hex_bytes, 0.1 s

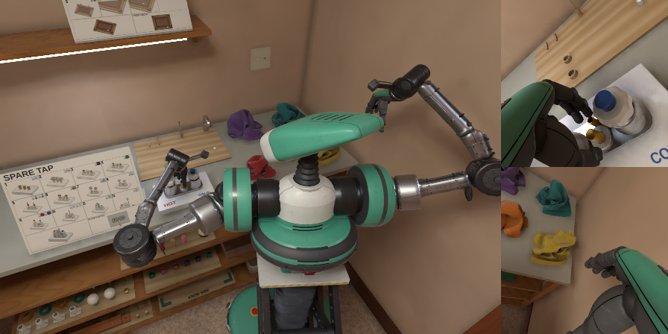R 434 534 868, 0 100 0, -5 0 100, 96, tips 15 -12 123, 21 106 124, 4 106 125, -13 107 122, -28 104 102. L -281 829 870, -1 100 -2, 41 -2 -91, 40, tips 15 -18 125, 24 -74 125, 6 -74 125, -10 -42 60, -22 -40 54. Base. Camera 920, 0 66 75, 100 0 0

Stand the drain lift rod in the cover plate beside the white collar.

8008008008008008000008008008008008008008008008008008008008008008008007FF7EA8008008009347FE7F4800800800800800800800800800800800800800800800800
